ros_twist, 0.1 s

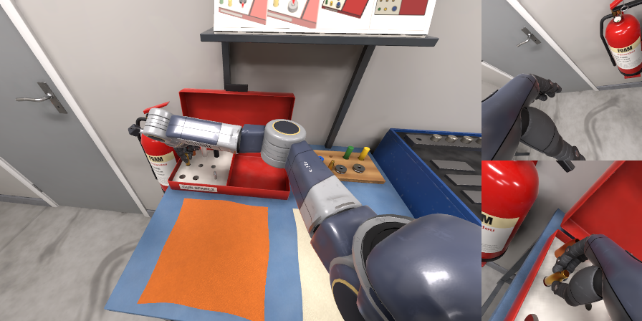R 648 -52 910, 0 0 -100, 86 -51 0, 7, tips 14 37 124, 24 60 125, 7 57 125, -10 43 56, -22 42 51. L 495 321 1177, 0 0 -100, -100 0 0, 96, tips 15 12 123, 21 -106 124, 4 -106 125, -13 -107 122, -28 -104 102. Base. Head -24 42. Camera 111 -33 1350, 68 -30 -67, -41 -91 0

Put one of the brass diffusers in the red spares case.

right_twist: {linear: {x: 0.001, y: 0.002, z: -0.022}, angular: {x: 0.00, y: 0.00, z: 0.00}}
right_gripper: {position: 0.000}
right_thumb: {thumb_x: 0.000, thumb_y: 0.000, thumb_z: 0.000}
right_index: {index_x: 0.000, index_y: 0.000, index_z: 0.000}
right_middle: {middle_x: 0.000, middle_y: 0.000, middle_z: 0.000}
right_ring: {ring_x: 0.000, ring_y: 0.000, ring_z: 0.000}
right_little: {little_x: 0.000, little_y: 0.000, little_z: 0.000}
left_twist: {linear: {x: 0.000, y: 0.000, z: 0.000}, angular: {x: 0.00, y: 0.00, z: 0.00}}
left_gripper: {position: 0.096}
left_thumb: {thumb_x: 0.000, thumb_y: 0.000, thumb_z: 0.000}
left_index: {index_x: 0.000, index_y: 0.000, index_z: 0.000}
left_middle: {middle_x: 0.000, middle_y: 0.000, middle_z: 0.000}
left_ring: {ring_x: 0.000, ring_y: 0.000, ring_z: 0.000}
left_little: {little_x: 0.000, little_y: 0.000, little_z: 0.000}
cmd_vel: {linear: {x: 0.000, y: 0.000}, angular: {z: 0.00}}
head: {pan: 0.00, tilt: 0.00}
